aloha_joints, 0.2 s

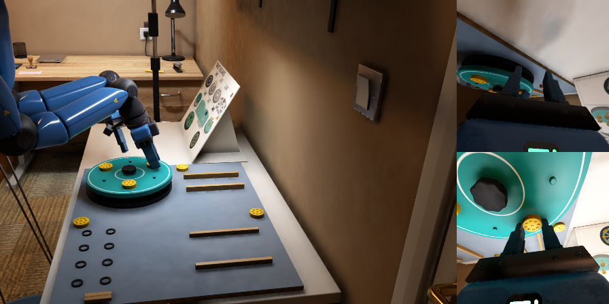R joints -44 17 86 -13 -88 42, 485 104 858, 34 1 -94, -1 100 1, 37. L joints 26 -9 110 35 -96 -79, 417 243 850, 30 -48 -82, 84 54 0, 45. Torso joints 708. Base. Camera 474 -1076 1388, 18 90 -39, 98 -18 4
[0.462, -0.151, 1.919, 0.603, -1.678, -1.372, 0.48, -0.768, 0.289, 1.503, -0.233, -1.530, 0.740, 0.39, 0.708, 0.000, 0.000, 0.000]

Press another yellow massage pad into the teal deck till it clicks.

[0.462, -0.151, 1.918, 0.603, -1.677, -1.373, 0.48, -0.769, 0.291, 1.503, -0.236, -1.536, 0.738, 0.54, 0.708, 0.000, 0.000, 0.000]
